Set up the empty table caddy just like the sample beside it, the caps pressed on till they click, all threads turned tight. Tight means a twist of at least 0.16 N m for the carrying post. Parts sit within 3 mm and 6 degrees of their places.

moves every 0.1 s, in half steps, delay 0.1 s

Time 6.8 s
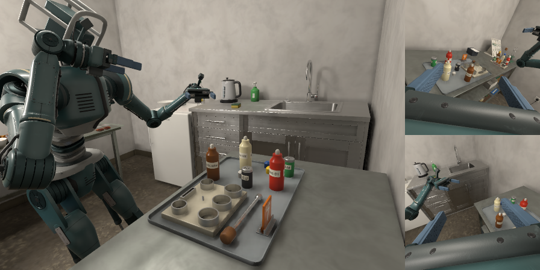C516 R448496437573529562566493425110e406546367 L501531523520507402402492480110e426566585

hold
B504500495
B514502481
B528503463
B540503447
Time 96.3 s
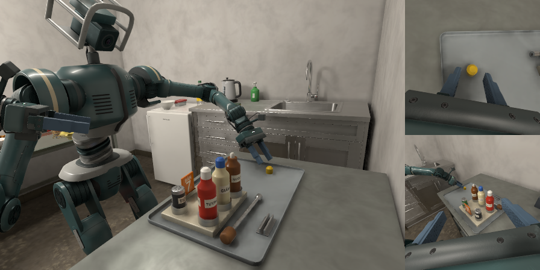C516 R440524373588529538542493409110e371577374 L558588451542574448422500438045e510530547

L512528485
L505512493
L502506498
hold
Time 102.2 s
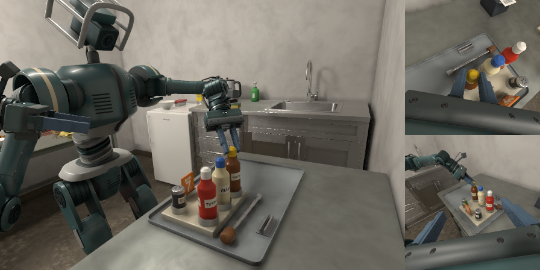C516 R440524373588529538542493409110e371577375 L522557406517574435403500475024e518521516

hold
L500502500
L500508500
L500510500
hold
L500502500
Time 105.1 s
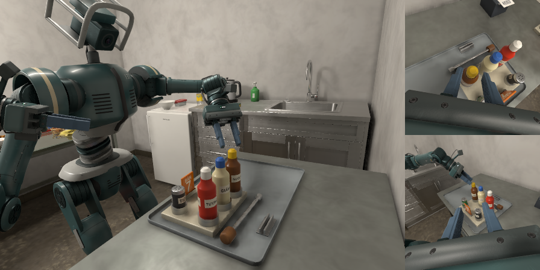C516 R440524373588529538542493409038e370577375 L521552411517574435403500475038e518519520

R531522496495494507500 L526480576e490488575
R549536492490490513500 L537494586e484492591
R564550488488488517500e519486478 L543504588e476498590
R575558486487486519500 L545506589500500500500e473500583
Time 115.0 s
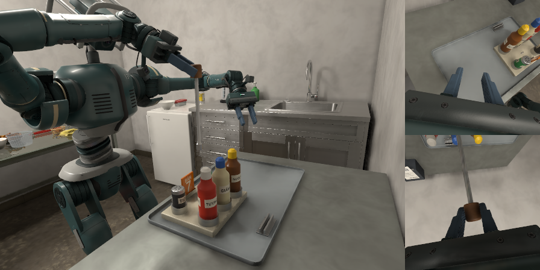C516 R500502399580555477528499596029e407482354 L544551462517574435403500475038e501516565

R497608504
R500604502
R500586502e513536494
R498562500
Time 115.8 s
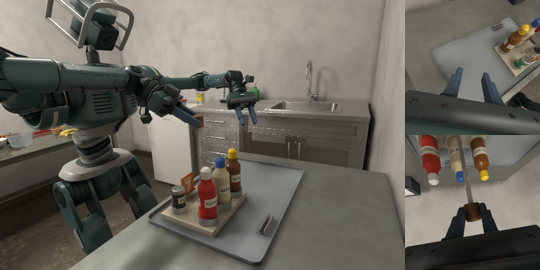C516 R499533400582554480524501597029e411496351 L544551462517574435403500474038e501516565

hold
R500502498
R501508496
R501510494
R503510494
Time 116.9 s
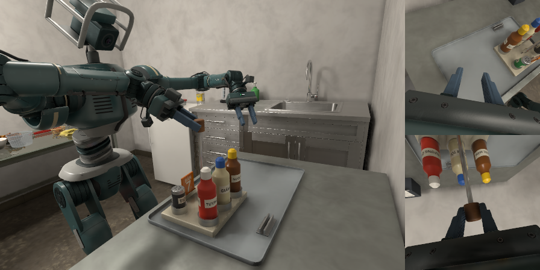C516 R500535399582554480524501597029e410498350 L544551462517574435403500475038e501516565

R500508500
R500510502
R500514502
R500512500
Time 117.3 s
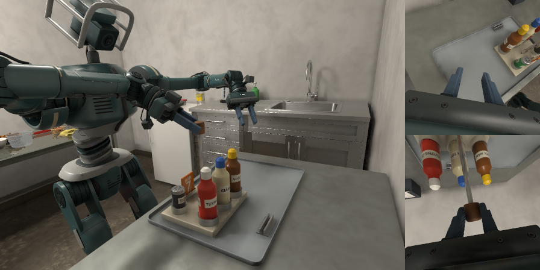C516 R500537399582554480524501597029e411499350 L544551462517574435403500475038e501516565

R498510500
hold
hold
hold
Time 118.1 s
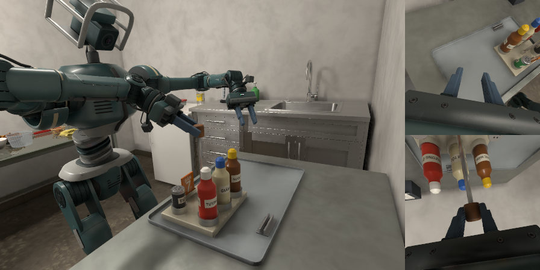C516 R500539400582554480524501597029e411500350 L544551462517574435403500475038e501516565

hold
hold
R502502498500500500515
hold
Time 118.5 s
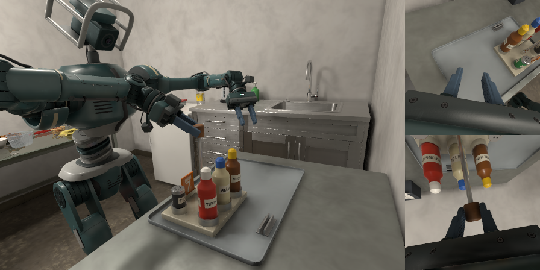C516 R500539400582554480524501597029e411500350 L544551462517574435403500475038e501516565

hold
hold
hold
hold
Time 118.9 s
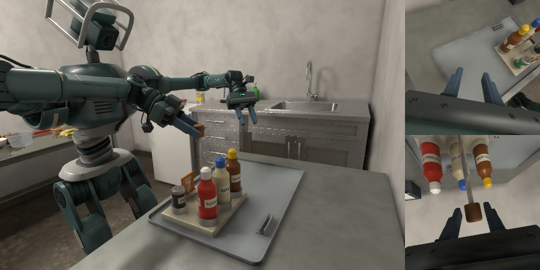C516 R500539399582554480524501597044e411500350 L544551462517574435403500475038e501516565

R500500500500500502500
R500500500501498506500
R500500500502496512500
R502500500503496521500
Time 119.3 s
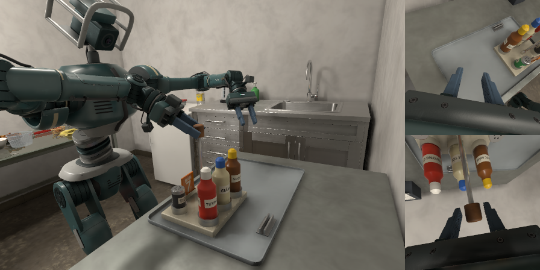C516 R500539399581556480523501597044e411499350 L544551462517574435403500475038e501516565

R502502502502494529500
R500502502504492533500
R500502500505492535500
R500504500505492535500
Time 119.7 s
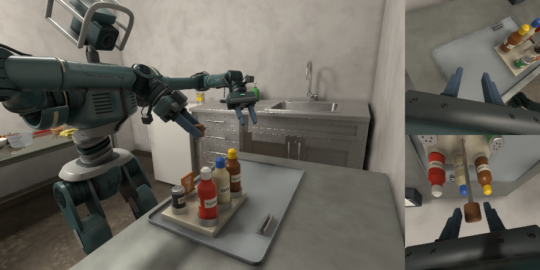C516 R500539400569570485519503598044e412495352 L544551462517574435403500474038e501516565

R500504502503492535500
R498504500503492537500
R498504500505492537500
R498506502505492535500
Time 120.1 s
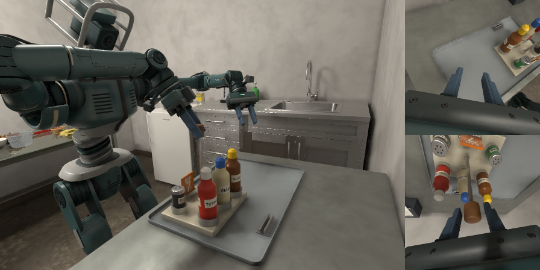C516 R500540400550586491512504599044e416492355 L544551462517574435403500474038e501516565

R498506502503492535500
R498506500503492535500
R496506499505492535500
R496506501505492535500
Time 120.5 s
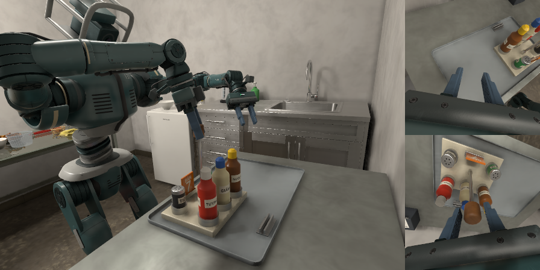C516 R499541400526596496505503600044e423492359 L544551462517574435403500474038e501516565

R496504501502494531500
R498502502501496522500
R498502500502496514500
R498500500501498508500
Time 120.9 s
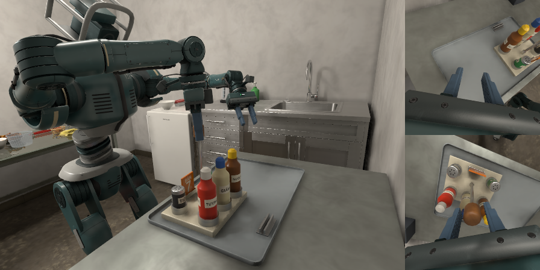C516 R499542400503600500500500600044e431493365 L544551462517574435403500474038e501516565

hold
hold
R500500498500500500500
hold
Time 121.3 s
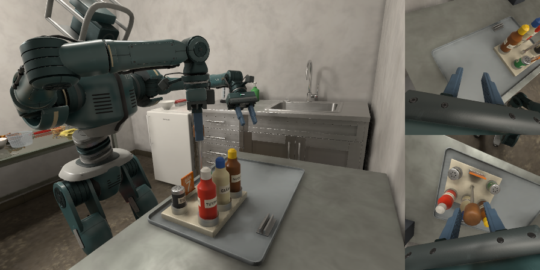C516 R498542400501600500499500600044e431493366 L544551462517574435403500475038e501516565

hold
R500500502500500500480
R498498502500506500500
R498498500500530500500e496488501
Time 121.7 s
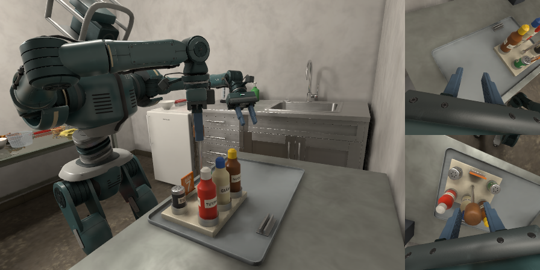C516 R498542400501600500500500600036e431493366 L544551462517574435403500475038e501516565

R498500498500558500500
R500500500500584500500
R500500500500602500500
R500500500500610500493
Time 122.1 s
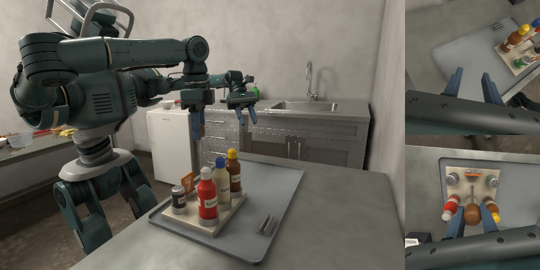C516 R498542400501600500545500589029e430490366 L544551462517574435403500474038e501516565

R500500500502612500500e497482506
R500500500502612500504
R500500500502612500500
R500500500500610500500
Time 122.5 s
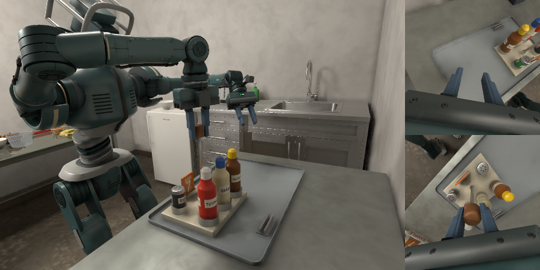C516 R498542400501600500596499529029e430487367 L544551462517574435403500474038e501516565

R500500500500610500500e497480508
R500500500502612500500
R500500500502612500500
R500500500500612500500
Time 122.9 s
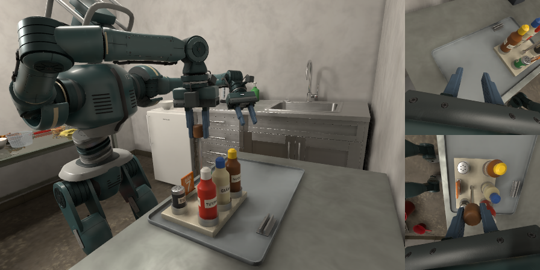C516 R498542400501600500592499460029e429484368 L544551462517574435403500475038e501516565

R500500500500612502500e498476514
R502500500502612502500
R502500500502612500500
R502500500502612500500
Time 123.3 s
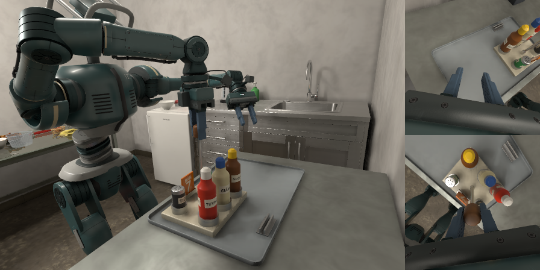C516 R498542400500600500525500403029e429479371 L544551462517574435403500475038e501516565

R502500500502612500500e496474516
R502500500500612500500
R502500498500612500500
R502500498500610500500
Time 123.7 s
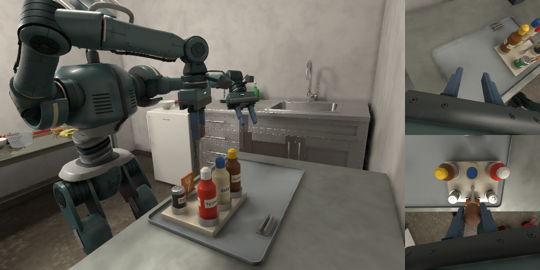C516 R498542400501600500447500415029e428474375 L544551462517574435403500475038e501516565

R502500498500610500500
R500500498500612500500
R500500498500612500500
R500500498500612500500e498486514
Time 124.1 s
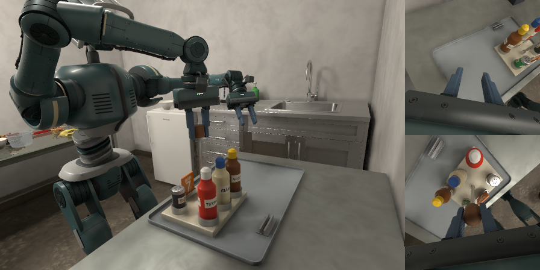C516 R498542400501600500402501479029e428469378 L544551462517574435403500474038e501516565

R500500498500610500500e499494506
R500500498500596500500e500500500
R500500498500576500500
R500500498500546500500
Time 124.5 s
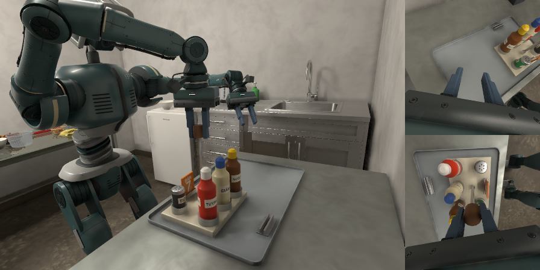C516 R498542400501600500410501544029e428469379 L544551462517574435403500474038e501516565

hold
hold
hold
R500498498500500500511
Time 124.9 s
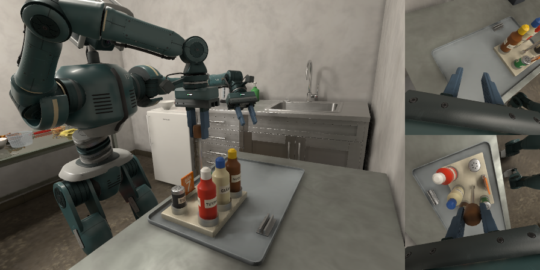C516 R498542400501600500421501561029e428468380 L544551462517574435403500474038e501516565

hold
hold
hold
R500500502500484500500
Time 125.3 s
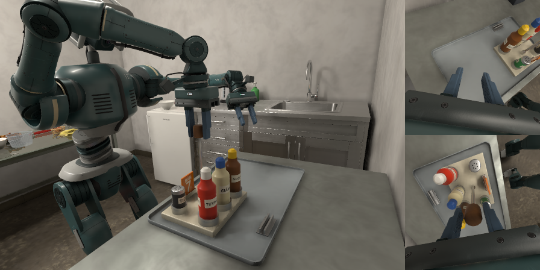C516 R498542400501600500421501561040e428468380 L544551462517574435403500475038e501516565

R500502502500456500500
R498502500500428500500
R500502500500406500500
R500500500500394500500
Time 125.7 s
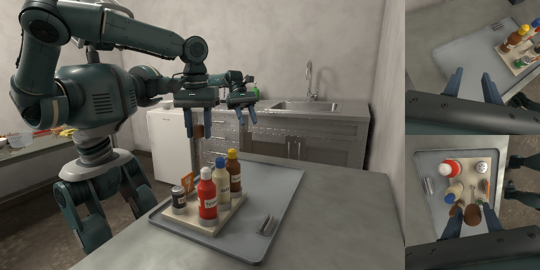C516 R498542400501600500402501519040e428471377 L544551462517574435403500475038e501516565

R500500500498390500500
R500500500498390500500
R500500500500390500500
R500500500500390500500e502518486
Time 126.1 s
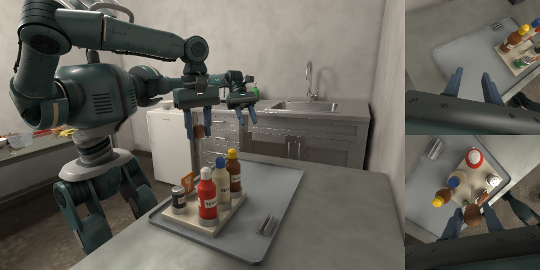C516 R498542400500600500413500451040e428475374 L544551462517574435403500475038e501516565

R500500500500390498500
R500500500500388498500
R500502500498388500500
R500500500498390500500
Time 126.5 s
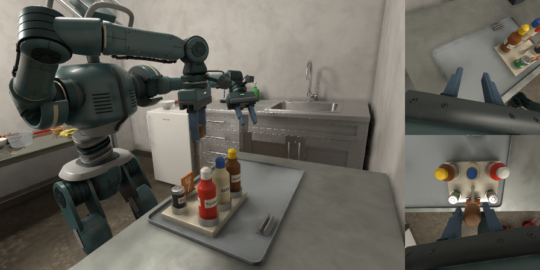C516 R498542400501600500484500401040e429481370 L544551462517574435403500475038e501516565

R500500500500390500500
R500500500500390500500e501514494
R500500500500390498500
R500500500498390498500
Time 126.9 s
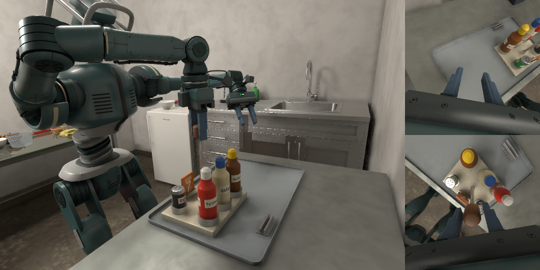C516 R498542400501600500560500420040e429484368 L544551462517574435403500475038e501516565

R500500500498390500500
R500500500498390500500
R500500500500390500500
R500500500500390500500e503512496
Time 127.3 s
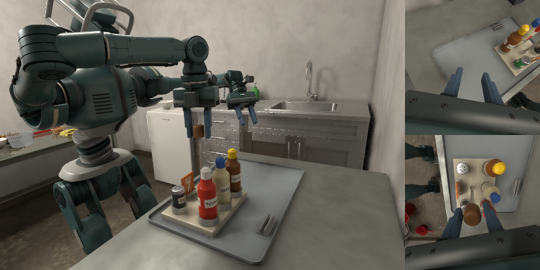C516 R498542400501600500597499477040e430488367 L544551462517574435403500474038e501516565

R500500500500390500500
R500500500498390500500
R500500500498390500500
R500502500500390500500
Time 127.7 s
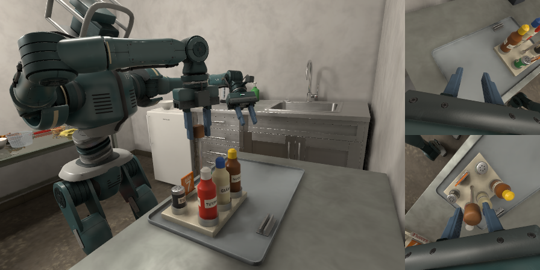C516 R498542400501600500585499553040e430491366 L544551462517574435403500475038e501516565

R500500500500388500500
R500500500500398500500e504506501
R500500500498412500500
R500500500498440500500
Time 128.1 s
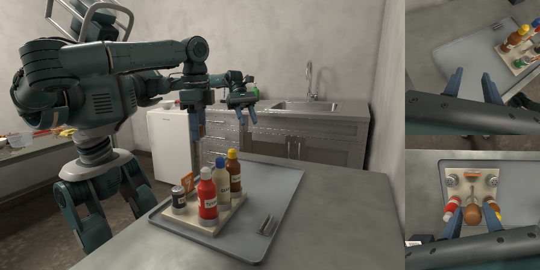C516 R498542400501600500525500597040e431493365 L544551462517574435403500475038e501516565

R500500500500472500500
hold
hold
R500500500500500500484
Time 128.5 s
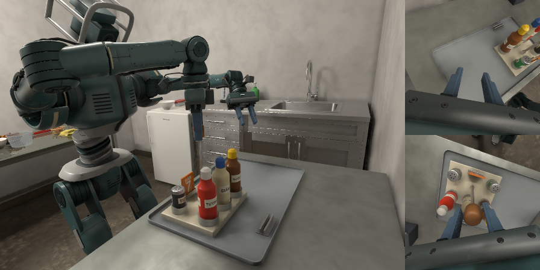C516 R498542400501600500505500600040e431494365 L544551462517574435403500475038e501516565

hold
hold
hold
R500500500500506500500
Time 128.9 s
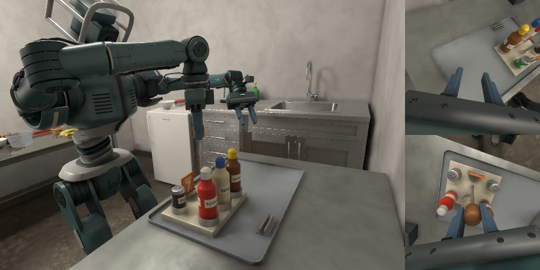C516 R498542400501600500505500600029e431494365 L544551462517574435403500475038e501516565

R500500500500530500493
R500500500500556500500
R500500500500584500504
R500500500502600500500
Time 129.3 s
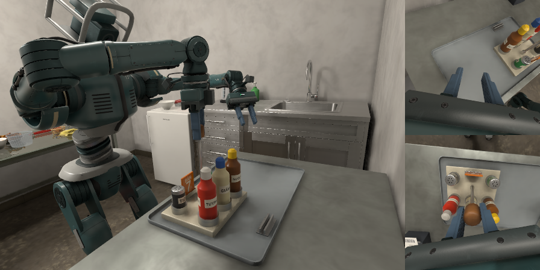C516 R498542400501600500541500591029e431493366 L544551462517574435403500475038e501516565

R500500500502608500500e497484504
R500500500502610500500
R500500500502610500500
R500500500502610500500
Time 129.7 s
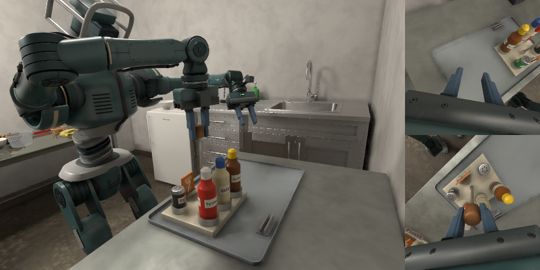C516 R498542400501600500590500545029e431491366 L544551462517574435403500475038e501516565

R500500500500612500500
R500500500500610500500e497480506
R500500500500610500500
R500500500500610500500
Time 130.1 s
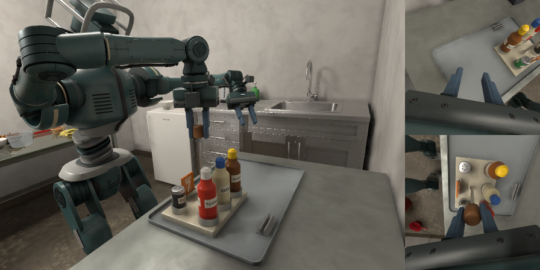C516 R498542400501600500594499467029e430488367 L544551462517574435403500474038e501516565

R500500500502610500500
R500500500502610500500e497478510
R500500500502610500500
R500500500502610502500
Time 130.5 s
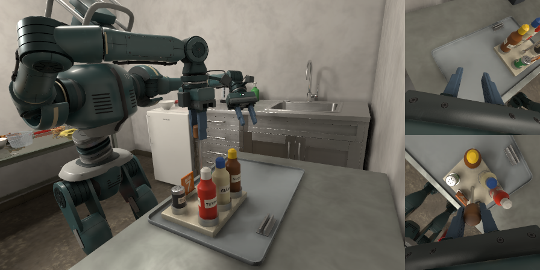C516 R498542400501600500533499406029e429483369 L544551462517574435403500475038e501516565

R500500500502610502500
R500500500502610502500
R500500500502610500500
R500500500502612500500e496476514
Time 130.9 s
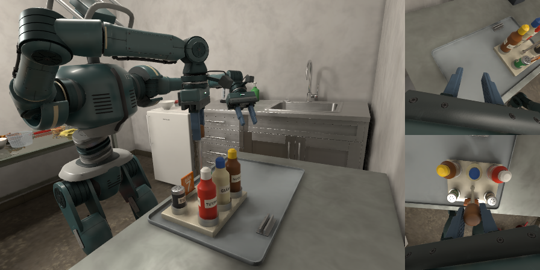C516 R498542400501600500465500406029e429480370 L544551462517574435403500474038e501516565

R500500500500610500500
R500500500500610500500
R500500498500610500500
R500500498502610500500
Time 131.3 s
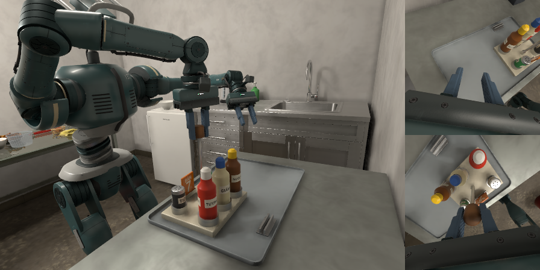C516 R498542400501600500405501469029e428475374 L544551462517574435403500474038e501516565

R500500498502610500500
R500500500500608500500
R500500500500594500500e499474524
R500500498500576502500
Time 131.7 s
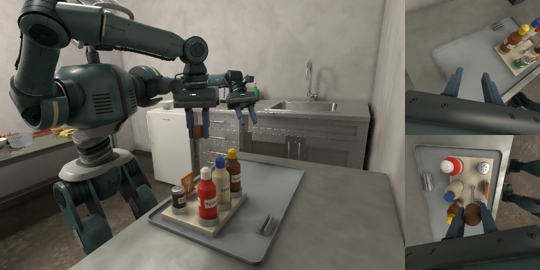C516 R498542400501600500410501543029e428470378 L544551462517574435403500475038e501516565

R500500498500544502500
R500500500500516500500
hold
hold
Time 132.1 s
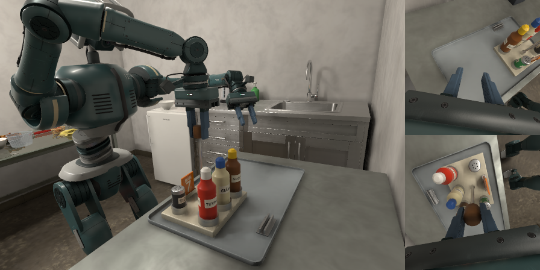C516 R498542400501600500420501560029e428469379 L544551462517574435403500475038e501516565

R500500498500500500511
hold
R500500500
hold
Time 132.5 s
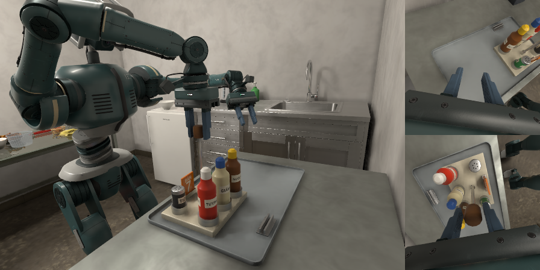C516 R498542400501600500420501560040e428469379 L544551462517574435403500475038e501516565

R500500502500494500500
R500500500500470500500
R500500500500442500500
R500500500500416500500
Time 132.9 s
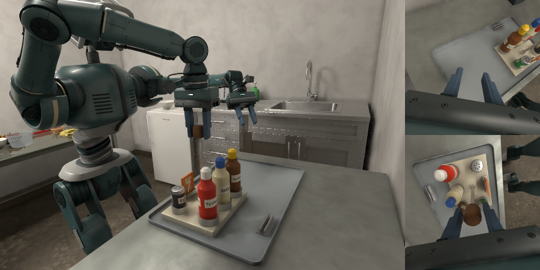C516 R498542400501600500409501542040e428470378 L544551462517574435403500475038e501516565

R500500500498400500500
R500500500498392500500
R500500500500390500500
R500500498500390500500
